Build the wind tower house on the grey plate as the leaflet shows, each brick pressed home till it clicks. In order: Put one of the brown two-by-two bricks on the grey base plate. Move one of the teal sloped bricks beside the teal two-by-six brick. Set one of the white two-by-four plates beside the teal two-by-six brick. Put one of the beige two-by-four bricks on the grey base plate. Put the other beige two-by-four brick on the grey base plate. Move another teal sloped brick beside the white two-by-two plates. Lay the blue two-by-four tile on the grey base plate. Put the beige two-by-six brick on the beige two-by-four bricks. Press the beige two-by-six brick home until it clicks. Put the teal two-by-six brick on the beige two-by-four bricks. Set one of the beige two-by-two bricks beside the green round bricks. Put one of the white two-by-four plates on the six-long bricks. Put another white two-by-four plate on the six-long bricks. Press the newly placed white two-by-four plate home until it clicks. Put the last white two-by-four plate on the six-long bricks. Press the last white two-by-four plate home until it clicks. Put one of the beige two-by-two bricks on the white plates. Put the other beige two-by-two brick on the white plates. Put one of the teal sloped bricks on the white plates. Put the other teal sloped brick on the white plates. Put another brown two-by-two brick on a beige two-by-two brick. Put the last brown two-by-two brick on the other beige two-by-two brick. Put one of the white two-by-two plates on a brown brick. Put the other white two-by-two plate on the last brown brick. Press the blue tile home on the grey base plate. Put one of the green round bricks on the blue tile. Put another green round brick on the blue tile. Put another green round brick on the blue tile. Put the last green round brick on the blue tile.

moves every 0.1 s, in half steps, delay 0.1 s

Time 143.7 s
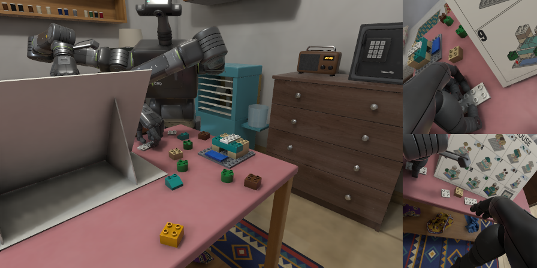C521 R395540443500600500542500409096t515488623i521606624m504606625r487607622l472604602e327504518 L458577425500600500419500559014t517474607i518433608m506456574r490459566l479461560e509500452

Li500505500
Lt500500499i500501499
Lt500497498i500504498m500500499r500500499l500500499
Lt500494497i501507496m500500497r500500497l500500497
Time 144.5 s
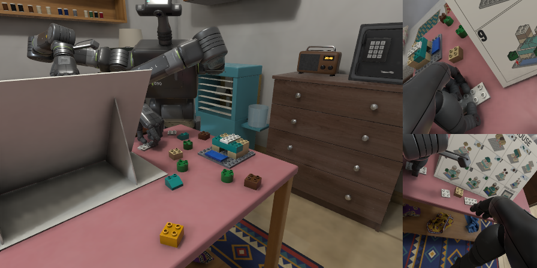C521 R395540443500600500542500409096t515488623i521606624m504606625r487607622l472604602e327504518 L458577425500600500419500559008t517469606i518437607m506456571r490459564l479461557e509500452

Lt500495498i500507497m500500497r500500497l500500498
Lt500496498i500505498m500500497r499500497l500500498
L506492500m500500497l500500498
L516474498t500495498i501506497m500500497r500499497l500499498
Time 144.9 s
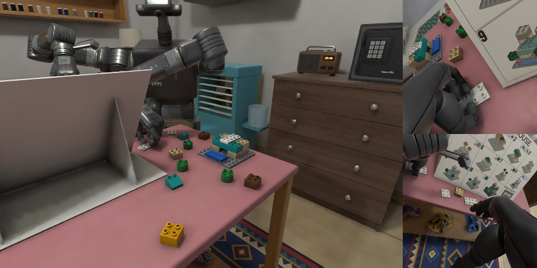C521 R395540443500600500542500409096t515488623i521606624m504606625r487607622l472604602e327504518 L458577425500600500419500559007t517469606i518438608m506456567r490459560l479460554e509500452

L542460491m500500497e540464507
L580460484500504500500t501493497i502508496m500499498r500499498l500499499e578460510
L607464475500508500500r499499499l500499499e600460516
L621468473500508500500i502509496
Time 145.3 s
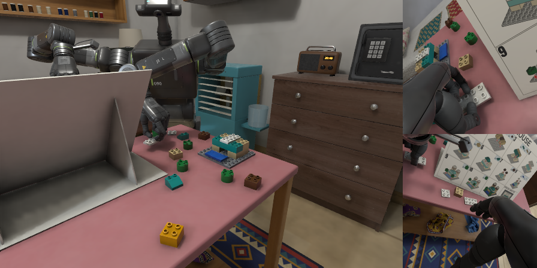C521 R395540443500600500542500409096t515488623i521606624m504606625r487607622l472604602e327504518 L466570423500600500420500560007t517469607i518438608m506456563r490459557l479459552e518494453

L623468473500508500500t500491496r500499499
L621470473500506500500i501510495r500499499
L623470471500506500500t501490495e605482547
L623470471500508500500e599482552
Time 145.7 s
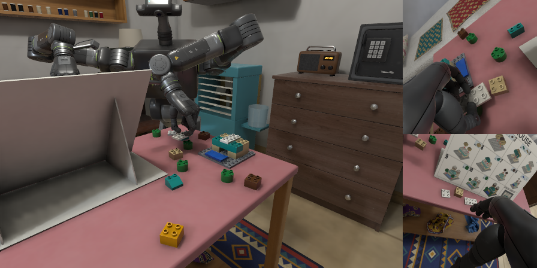C521 R395540443500600500542500409096t515488623i521606624m504606625r487607622l472604602e327504518 L491563417500600500423499564008t517469607i518438608m506455563r490458556l478459551e542490459

L623468473500508500500i502511495
L623470473498508498500
L615482473498506498500
L601502477500506500500e561512545
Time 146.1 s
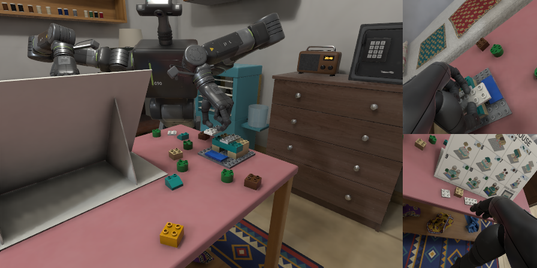C521 R395540443500600500542500409096t515488623i521606624m504606625r487607622l472604602e327504518 L516557411499600500427499568008t517469607i518438608m506455563r490457556l478459551e562488470

L574524484500504500500
L542540491
L518538498
L506522500
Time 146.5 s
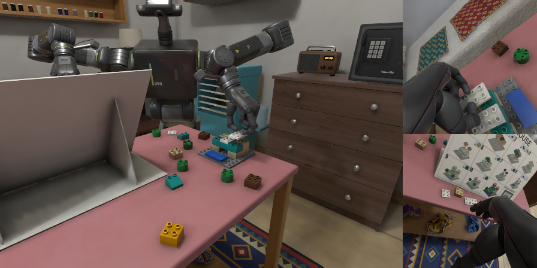C521 R395540443500600500542500409096t515488623i521606624m504606625r487607622l472604602e327505518 L532560407500600501429499571008t517469607i518438608m506455563r490457556l478459551e571492476

hold
hold
hold
L494504506500506500500
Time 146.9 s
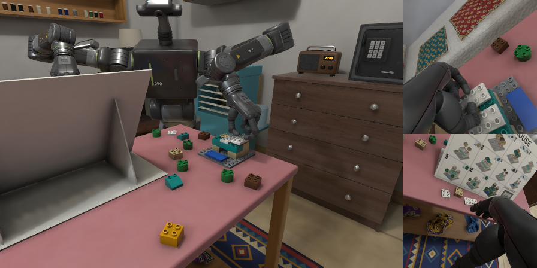C521 R395540443500600500542500409096t515488623i521606624m504606625r487607622l472604602e327505518 L532563407500600500429500570008t517469607i518438608m506455563r490457556l478459551e572493476

L490506510500508500500
L494510508500506500500
L498510504
L498510504
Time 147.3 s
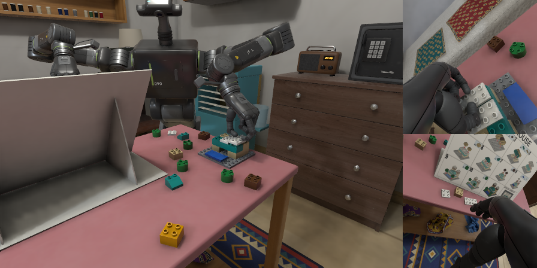C521 R395540443500600500542500409096t515488623i521606624m504606625r487607622l472604602e327505518 L531564408500600500432500573008t517469607i518438608m506455563r490457556l478459551e572494476

L498508504
L498508504
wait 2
L500502504
L500498504t501493497i502508496
Lt500497499i500503499
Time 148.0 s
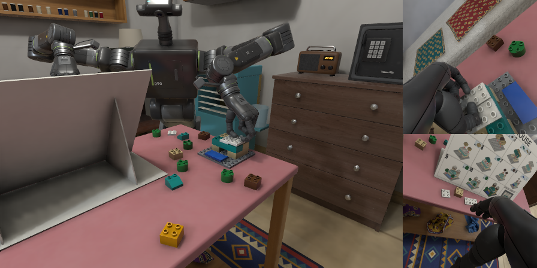C521 R395540443500600500542500409096t515488623i521606624m504606625r487607622l472604602e327505518 L531565408500600500432500573008t518469607i518438608m506455563r490457556l478459551e572494476

Lt500501500i500499500
L500498502t500502500i500498500
Lt500503500i500497500
Lt499504500i499495500m500501502r500501502l500501501
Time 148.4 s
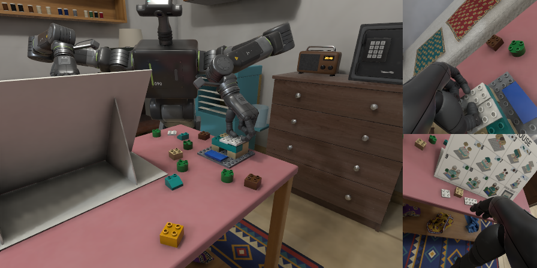C521 R395540443500600500542500409096t515488623i521606624m504606625r487607622l472604602e327505518 L531564408500600500432500573008t518470607i518438609m506455563r490457556l478459551e572494476

Lm500501506r500500504l500501503
Lt500501499i500498499m500502507r500501503l500501503
L502498500m500501507r500502506l501501505
L502486500m500500505r500501505l500501503
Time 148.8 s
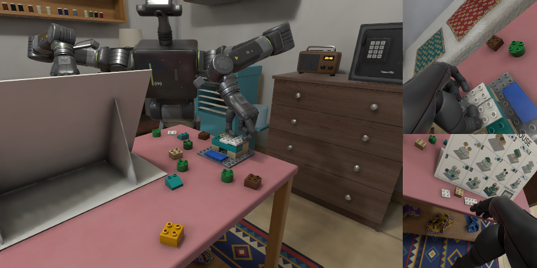C521 R395540443500600500542500409096t515488623i521606624m504606625r487607622l472604602e327505518 L531564408500600500432500573014t517474607i517433608m506457568r490458559l478460553e572494476

L500476502m500499504r500501505l500500503
L500480502r500500502l500500502
Lr500500502
Lr500500501l501500501
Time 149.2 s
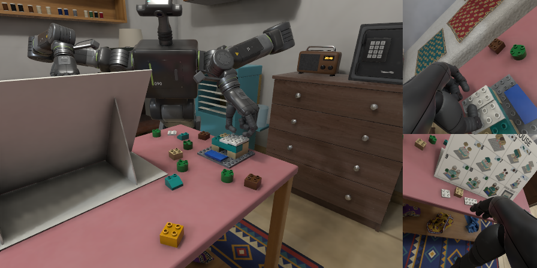C521 R395540443500600500542500409096t515488623i521606624m504606625r487607622l472604602e327505518 L531561408500600500432500573014t517473606i518433608m506457574r490460565l478460557e572493477

Ll501500501
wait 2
L502502504
L502504504t500495500i500505500
L502510502e496496498
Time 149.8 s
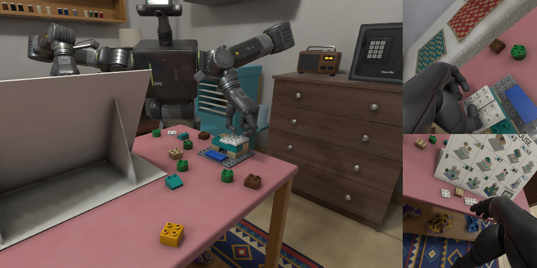C521 R395540443500600500542500409096t515488623i521606624m504606625r487607622l472604602e327505518 L531560408500600500432500573014t517473606i518433608m506456574r490460566l479460559e572493477

L502514500i500505500e498494500
Li500505500
L500508504t500499500i500505500
L496516506498500500500t500498500i500505500
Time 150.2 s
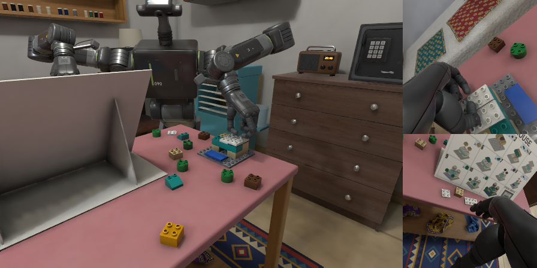C521 R395540443500600500542500409096t515488623i521606624m504606625r487607622l472604602e327505518 L531562408500600500432500573005t517468606i518439608m506456574r490460566l479460559e572493476

L498524506t500497500i501505500
L498528504t500496500i501505500
L500528502i500505500
L498538504t500497501
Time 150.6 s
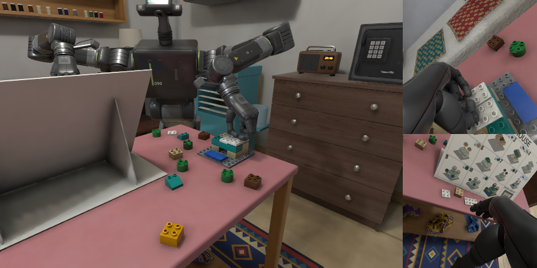C521 R395540444500600500542500409096t515488623i521606624m504606625r487607622l472604602e327505518 L531565409500600498432501573000t517465605i519444607m506456574r490460566l479460559e572494476

L498540504i500504501
Lt500498502
Lt500498502
hold
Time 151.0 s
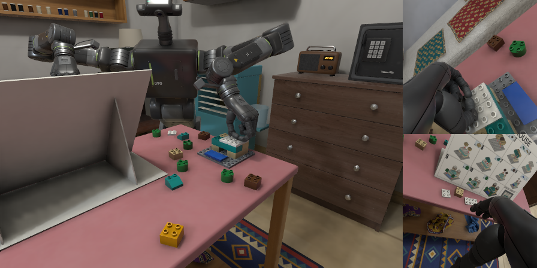C521 R395540444500600500542500409096t515488623i521606624m504606625r487607622l472604602e327504517 L531565408500600498432502573000t517462605i519446606m506456574r490460566l479460559e572495475

Lt500499502
Lt500498502
hold
Li499498502
L498520504t500498502
L498502504
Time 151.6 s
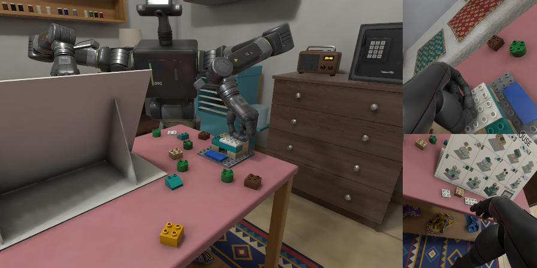C521 R395540444500600500542500409096t515488623i521606624m504606625r487607622l472604602e327505517 L531566408500600498432502573000t517458604i519446606m506456574r490460566l479460559e572495475

L500484502t501500500i500502500
L500466500t502493495i502510495m500500497r500500498l500500499e500478510
L502454502t503485489i504517489r500500497l500500497e500474512
L502456504t503483488i504517488m500500497r500500497e498476510
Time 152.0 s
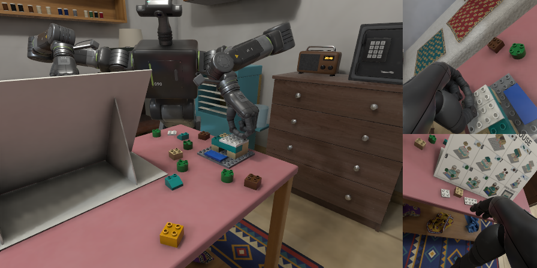C521 R395540443500600500542500409096t515488623i521606624m504606625r487607622l472604602e327505518 L531561408500600500432500573000t518458605i519447607m506456573r490460565l479460558e572493476

L502476502i503516489m500500497r500500497l501500498
Lt503482488m500500497r500500497l501499498
Lm500500497r500500497l501499498
Lm500500497r500500497l500500498
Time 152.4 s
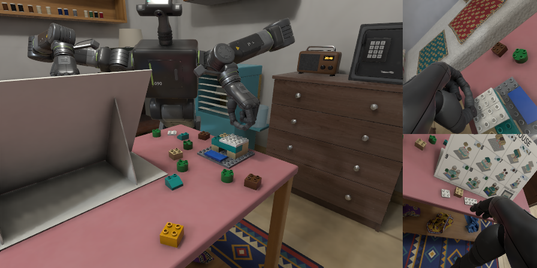C521 R395540443500600500542500409096t515488623i521606624m504606625r487607622l472604602e327504518 L531557408500600500432500573000t518457606i520448607m506456569r490460561l479460555e573490478

Lt502486491i502513492m500500497r500499497l500500498
Rm500499500 Lt501491494i501509495m500500497l500500498
Ri498500500m500485500r500492501l500498501 Lt501496497i501504498m500500497r500499497l500499498
Ri496500500m500453485r500462496l502480507 Lt500501499i499499500m500500497l500499498
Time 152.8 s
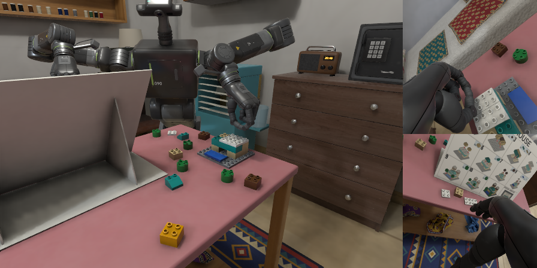C521 R395540444500600500542500409096t515488623i521606624m504606625r487607622l472604602e327504518 L531556408500600500432500573000t518457606i520448607m506456565r490459558l479460553e573490478

Ri495500500m501445465r502437471l505449498 Lm500499498r500499499
Rm502459453r502447450l507438471 Li499499500m500499501r499499501l500500501
Ri498500500m502483465r502474452l505459452 Lm500500503r499499502l500501502
Rm501495483r501496473l502486464 Lm500501504r500500503l500501503
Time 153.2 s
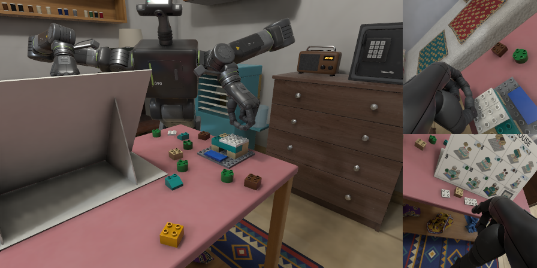C521 R395540443500600500542500409072t515488623i516604624m505546584r489541583l478542589e327504518 L531557408500600500432500573000t518459605i519446607m506455564r490458557l478459552e573490478

Rl500500483 Li500501500
Rl500501495 Lm500500502
Rt500505501i500495501m500500499r500500499 L504490504t501492496i501508496r500500501l501500501
Rt500511501i500489501l501501498 L510468510500502500500t502485491i503514491r499500500l501500500
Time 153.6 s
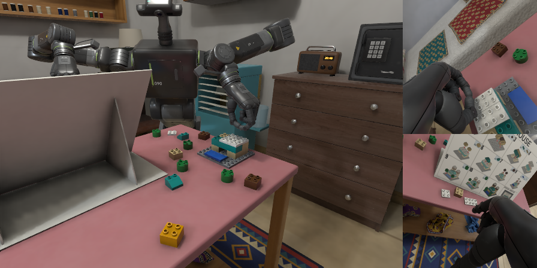C521 R395540443500600500542500409072t515488623i515605624m506543575r490540567l478539561e327504518 L531557408500600500432500573000t518459605i519446607m506456567r490458560l478460554e573490478

Rt500512501i500488501 L527446527500506500500t503484489i504515489m500500497r500499497l500499498
Rt500511499i500487495 L551436553500510500500t502489493i503510493r500499497l500499498
Rt500510494i500487487 L572434572500514500500t501494496i502505496m500500497l500499498e576522594
Rt500512486i500487483 L582434580500516502500t501499499i501501499m500500497r500499498l500499498e579542606
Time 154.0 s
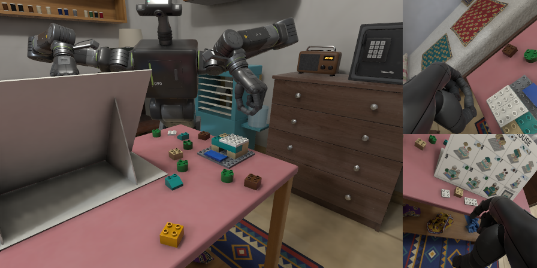C521 R395540443500600500542500409048t515503624i516587623m506544574r490540566l479539560e327504518 L538545415500600499436501577000t517457605i519448607m507456565r490458558l478459552e579489486

Rt501511484i501490488 L584434580502516500500t500502500i500498500m500499498r500499498e571558602
Rt500509488i501490495 L584434580502516500500m500499500r499500500l501500500e554562595
Rt501511494i501490499 L582434580502516500500m500500503r500501502l501501502e542560589
Rt501510498i501495500 L580434580502516500500t501497498i501503498m500501504r500502503l501502503e532558579
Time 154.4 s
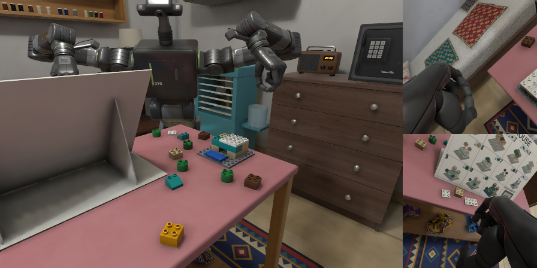C521 R395540443500600500542500409027t516517607i516573608m506544574r490540566l479539560e327504518 L555531431499600499445500583000t517459605i519445607m507455563r490457556l478458551e593500507

Rt501504500i501497500 L570444570502514500500t502489494i502510494e519548560
Ri500499500 L557456555500510498500t503483489i504516489m500500501r500500501l500500501e511534540
Rt500499500 L535472533500506498500t502486491i503513491m500499497r500499498l500499498e504518520
Rt500503500 L514488516t502491494i503509494m500500497
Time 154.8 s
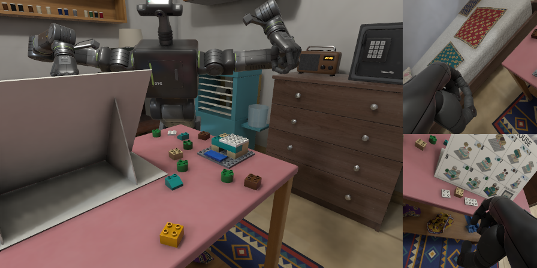C521 R395540444500600500542500409018t517523607i517568608m506544574r490540566l479539560e327504518 L568520444500600499452501588000t518457604i519447606m507456566r490458559l478460554e598511521

Rt500501499i501497499r500500499 L502498506502502500500t501496497i502505497m500500497r500499497
Rt500506498i501493497m500500498r500500497l500500498 Lt500501500i501500500m500500497r500499498l500499498
Rt500501500i500499500m500500501r500500499l500499500 Lt500503501i501498501m500499498r500499498
Rt500501500i499502501m500500501r500500501l500500501 Lm500500501r500500501l500500501
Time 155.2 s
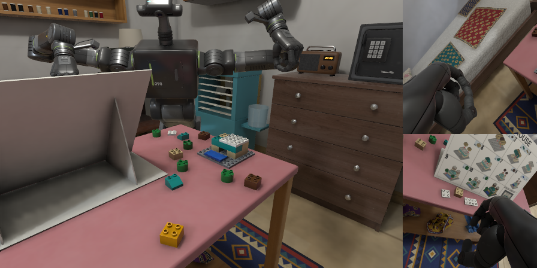C521 R395540443500600500542500409012t517527606i518564606m506544573r490540565l479539558e327505518 L569519445500600500453500588000t518458604i520447606m507456562r490457556l478458551e599512522

Rt500499501m500500501l500500501 Lm500500504r500501503l501501503
L498500500t501493496i501507496m500501505r500501504
R498502502i500501500 Lt502485491i502513491m500500503r500501502
Lt500500502i499500502m500501509r500502508l500502507
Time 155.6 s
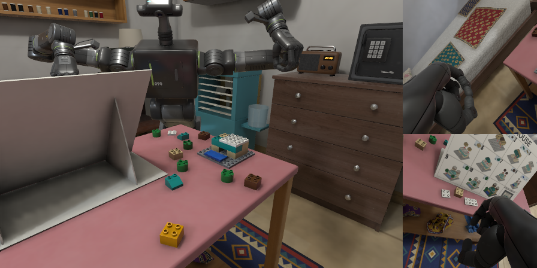C521 R395540443500600500542500409014t517526606i517567608m506543574r490540566l479539560e327505518 L569519445500600500453500588000t518458604i521448606m507456566r490458559l479459553e599512522

Lt500504501i499497501m500500507r500502506l500502505
Li500498501m500500503r500500502l500501502
Lt500502500m500500498r500499498l500499498
R500504498 Lt501493496i501507496m500500497
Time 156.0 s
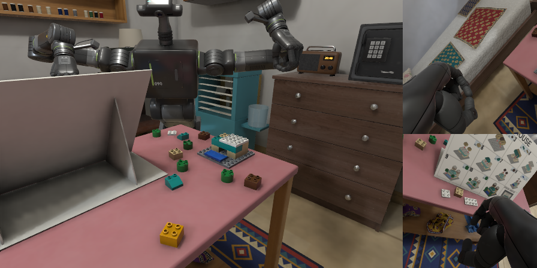C521 R395540444500600500542500409015t517526607i517568608m506543574r490540566l479539560e327505518 L569519445500600500453500588000t517461605i520445607m507456573r490460565l478461558e599512522

R504512482500494500500 Lt503485491i503514491m500500497r500500497l501499498
R509524460500488500500 Lt503483489i503515489m500500497l501499498
R516538432500478500500 Lt502488493i502510493m500500497r500500497l501499498
R522548409500472500500e530480423 Lt502493496i502506496m500500497r499500497l500500498
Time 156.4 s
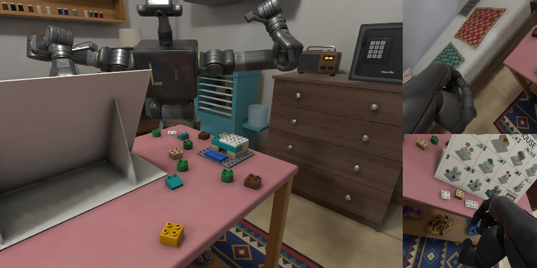C521 R396542440500600500545500411015t517526607i517568608m506543574r490540566l479539560e328504515 L569519445500600500453500588000t517458603i519448606m507456569r490459561l479460555e599512522

R525554395500468498500e538484411 Lt501498499i501502499m500500497l500500498
R525556389498468498500e548492407 Lt500503501i499498501m500500497r500499497l500500498
R525558389498468500500 Li497497502m500499498r500499498l500499498
R525558389498468500500 Li499498501m500499500r500499500l500499500
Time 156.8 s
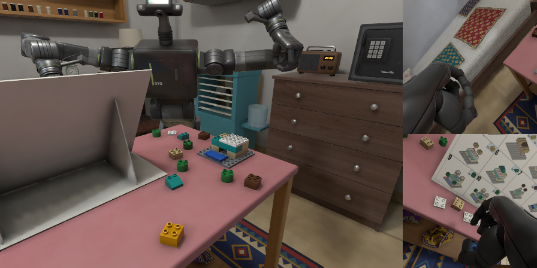C521 R401554416500600501565501424015t517526607i517568608m506543574r490540566l479539560e335501497 L569519445500600500453500588000t518459604i520447607m507456564r490459557l479459552e598512522

R525558395498468498500 Lt500497499i500503499m500500503r500500502l500500502
R522558405498472498500 Lt501489494i501510493
R514554438496480500500 Lt502483489i503516488m500500501l501501501
R507548468496490500500 Lt502486491i502513491m500500497r500499498l500499498
